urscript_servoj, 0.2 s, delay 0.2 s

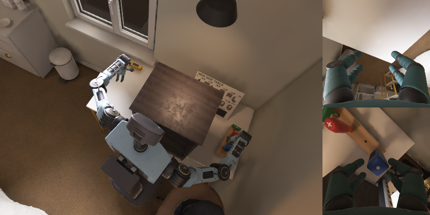R joints 52 44 -49 52 62 -83 130, 554 -436 974, 0 0 -100, -65 -76 0, 50, tips 18 -33 131, 19 33 131, -19 33 132, -19 -33 131. L joints 47 62 -52 62 62 -88 36, 451 564 991, -17 20 -97, -76 -64 0, 64, tips 19 40 131, 19 -40 131, -19 -40 131, -19 40 131. Torso joints 868. Base. Camera -126 -163 2448, 36 19 -91, 62 -78 8
servoj([0.9155, 0.7652, -0.8472, 0.9043, 1.0746, -1.4562, 2.2772]) # right
rq_move(140) # right
set_thumb([0.018, -0.033, 0.131]) # right
set_index([0.019, 0.033, 0.131]) # right
set_middle([-0.019, 0.033, 0.132]) # right
set_ring([-0.019, -0.033, 0.131]) # right
servoj([0.8147, 1.0811, -0.9090, 1.0841, 1.0784, -1.5439, 0.6364]) # left
rq_move(109) # left
set_thumb([0.019, 0.040, 0.131]) # left
set_index([0.019, -0.040, 0.131]) # left
set_middle([-0.019, -0.040, 0.131]) # left
set_ring([-0.019, 0.040, 0.131]) # left
set_torso([0.868])
set_base([0.000, 0.000, 0.0000])

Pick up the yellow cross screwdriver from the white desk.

servoj([0.9401, 0.8085, -0.8241, 0.9874, 1.0840, -1.5383, 2.3054]) # right
servoj([0.8153, 1.0804, -0.9090, 1.0831, 1.0781, -1.5439, 0.6360]) # left
rq_move(110) # left
set_middle([-0.019, -0.041, 0.130]) # left
